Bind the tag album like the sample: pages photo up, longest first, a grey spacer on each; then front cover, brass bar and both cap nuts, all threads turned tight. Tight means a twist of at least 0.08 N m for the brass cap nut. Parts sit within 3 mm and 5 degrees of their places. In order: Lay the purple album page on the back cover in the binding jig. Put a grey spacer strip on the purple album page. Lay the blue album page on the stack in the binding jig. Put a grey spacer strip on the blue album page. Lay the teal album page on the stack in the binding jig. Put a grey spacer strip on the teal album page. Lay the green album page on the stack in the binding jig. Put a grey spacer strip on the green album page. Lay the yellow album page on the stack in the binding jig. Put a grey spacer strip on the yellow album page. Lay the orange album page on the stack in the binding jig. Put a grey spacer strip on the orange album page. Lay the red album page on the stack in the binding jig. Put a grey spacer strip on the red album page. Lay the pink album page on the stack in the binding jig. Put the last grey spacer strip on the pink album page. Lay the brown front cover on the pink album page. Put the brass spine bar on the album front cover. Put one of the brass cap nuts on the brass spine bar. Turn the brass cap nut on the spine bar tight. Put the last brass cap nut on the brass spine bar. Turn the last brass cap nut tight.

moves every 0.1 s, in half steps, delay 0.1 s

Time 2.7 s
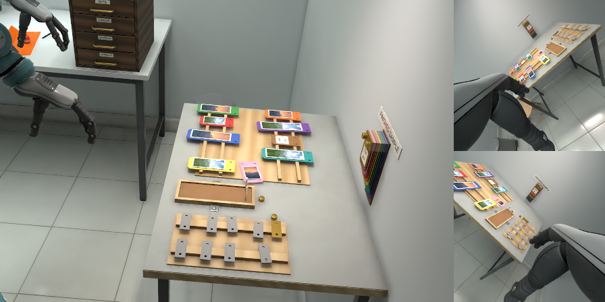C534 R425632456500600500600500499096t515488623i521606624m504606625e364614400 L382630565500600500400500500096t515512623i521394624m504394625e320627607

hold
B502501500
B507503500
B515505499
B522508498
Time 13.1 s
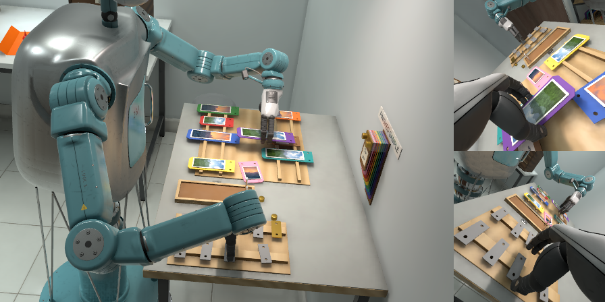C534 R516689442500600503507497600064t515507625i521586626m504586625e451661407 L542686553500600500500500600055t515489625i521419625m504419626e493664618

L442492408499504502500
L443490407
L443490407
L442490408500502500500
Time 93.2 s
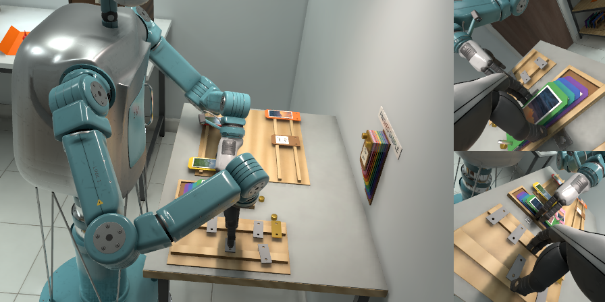C534 R516689450499598478504522598065t515506625i521586626m504587626e459658408 L511694496500600500505500600055t515489624i521419626m504419626e495671583

Lt500501500m500498500
Lt500502500i500498500m500497500
Lt500503500i500497500m500497500
Lt500504500i500496500m500496500
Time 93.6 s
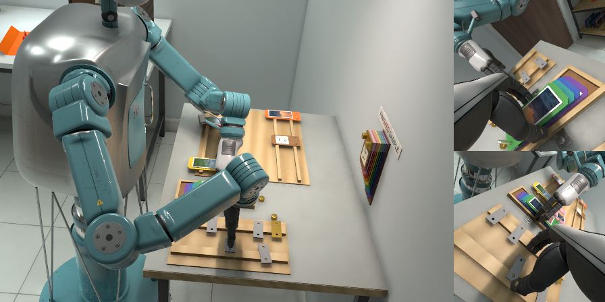C534 R516689450499598478504522598065t515506625i521586626m504587626e459658408 L511694496500600500505500600059t515491624i521418626m504417626e495671583

Lt500502500i500496500
hold
hold
L500498500
L500484500
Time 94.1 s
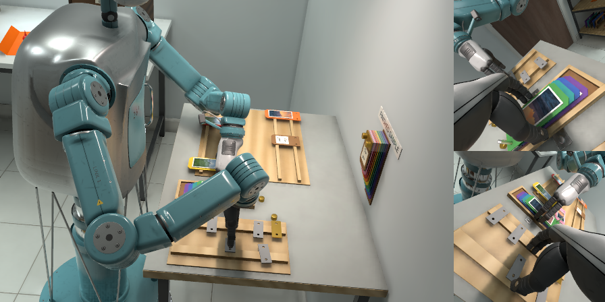C534 R516689450499598478504522598065t515506625i521586626m504587626e459658408 L511694496500600500505500600065t515493625i521413626m504413626e495671583

L500466500
L500448500
L499440506
L490452533
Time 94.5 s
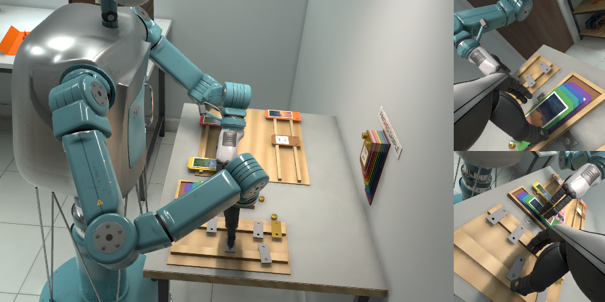C534 R516689450499598478504522598065t515506625i521586626m504587626e459658408 L511685496500600500505500600065t515493625i521413626m504413626e497669582

L482472563
L477494584
L476508588e484510583
L478520582
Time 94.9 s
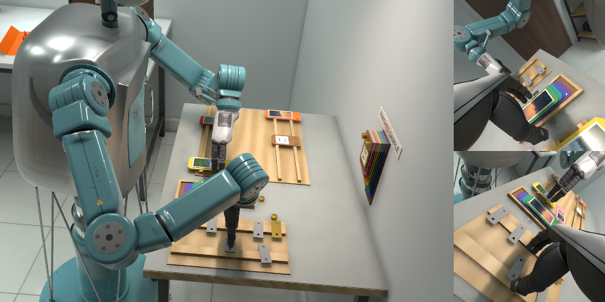C534 R516689450499598478504522598065t515506625i521586626m504587626e459658408 L507681510500600499505501600065t515493625i521413626m504413626e497668592

L480530574
L484532560
L488530544
L493526524
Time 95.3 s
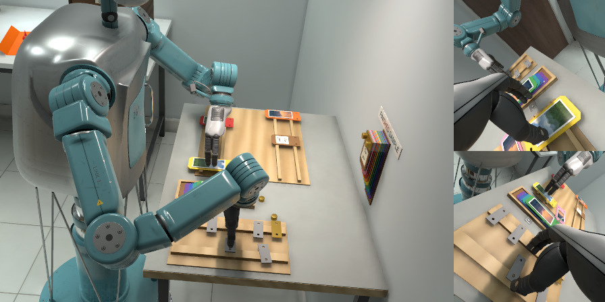C534 R516689450499598478504522598065t515506625i521586626m504587626e459658408 L503686525500600499505501600065t515493625i521413626m504413626e491671608

L497520510
L499510502
L502504501
hold
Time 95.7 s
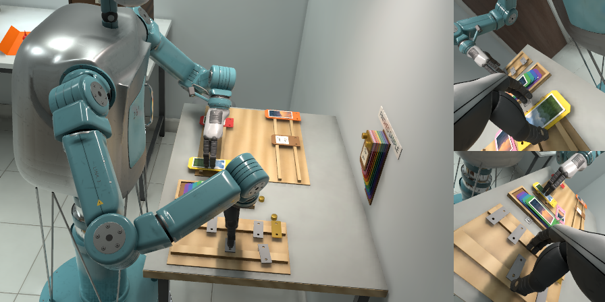C534 R516689450499598478504522598065t515506625i521586626m504587626e459658408 L503690527500600499505501600065t515493625i521413626m504413626e488672612

hold
R502502501t500502500i500498500m500497500
R502506501t500504500i500496500m500495500
R500510500t500504500m500495500
R499512497t500504500i500496500m500496500
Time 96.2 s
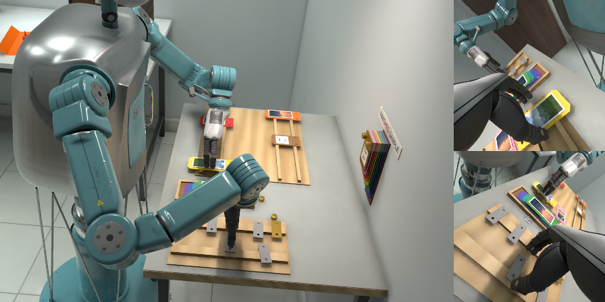C534 R516690450499598478504522598060t515509625i521584626m504583626e459659408 L503690527500600500505500600065t515493625i521413626m504413626e488672612

R499510497t500504500i500497500
R499510497t500501500i500499500
R499508497t500505499i500496499m500497499
R501506498501498498500t500500499i500499500m500499500
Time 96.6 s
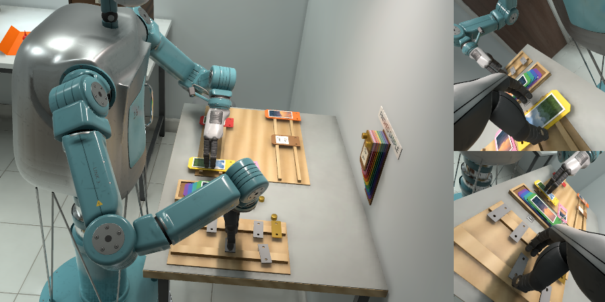C534 R516693450499598478504522598054t515512625i521581626m504580626e458659408 L503690527500600500505500600065t515493625i521413626m504413626e488672612

R501510498t500504500i500497500m500498500
R499514497500500500500t500499500i500501500m500501500
R499514497
R501510498t500499500
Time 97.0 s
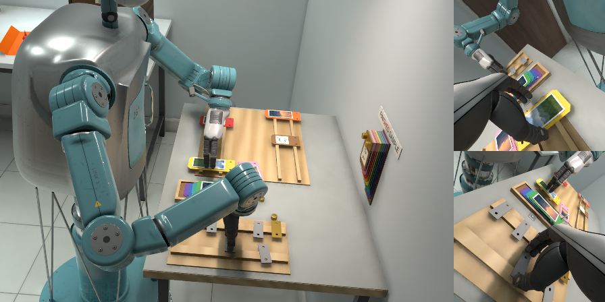C534 R516695449499598479504521598049t515515624i521579625m504579625e457660408 L503690527500600500505500600065t515493625i521413626m504413626e488672612

hold
R500506500
L500500500
Rt500505500i500495500m500496500
hold
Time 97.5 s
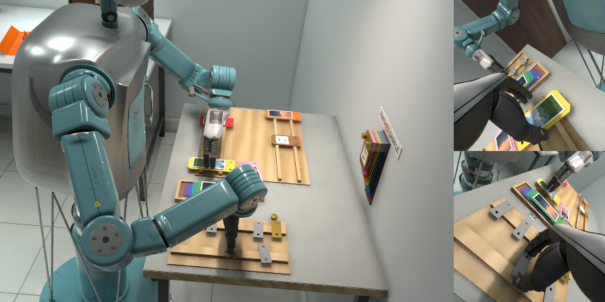C534 R516695449500598479503521598050t515514624i521579625m504579625e457660408 L503690527500600500505500600065t515493625i521413626m504413626e488672612

Rt500505500
Rt500505500i500497500m500501500
hold
Rt500503500m500499500
Rt500507499i500496499m500498500
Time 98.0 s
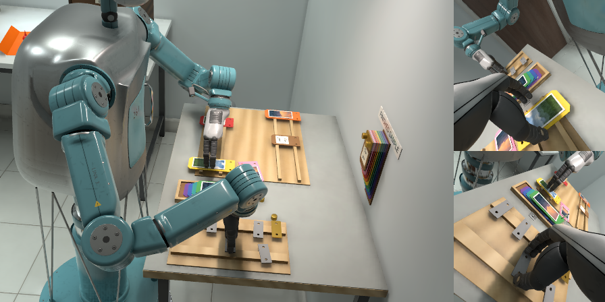C534 R516695449500598479504521598045t515516624i521575625m504577625e457660408 L503690527500600500505500600065t515493625i521413626m504413626e488672612

Rt501508499m500497500
R498504499
R499498497
R499490497
